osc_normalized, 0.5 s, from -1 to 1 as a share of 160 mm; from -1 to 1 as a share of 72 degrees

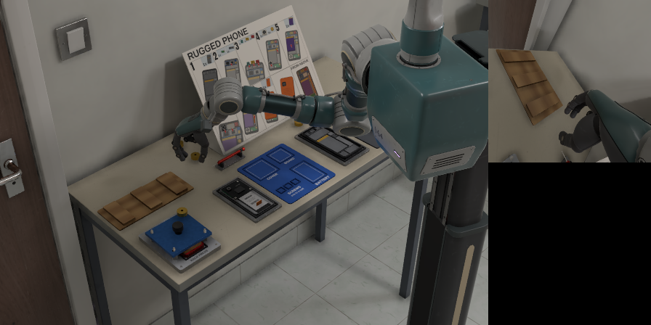R 385 -480 66, -1 -1 -100, 78 -63 -1, 34, tips 15 22 124, 24 71 125, 6 71 125, -10 40 66, -22 39 59. Base. Camera 743 1048 1205, -25 -76 -60, -94 33 -2

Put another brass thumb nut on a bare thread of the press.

[-0.150, -0.382, -0.082, -0.002, 0.001, -0.105, 0.29, 0.000, 0.000, 0.000, 0.000, 0.000, 0.000, 0.000, 0.000, 0.000, 0.000, 0.000, 0.000, 0.000, 0.000, 0.000, 0.000, 0.000, 0.000]
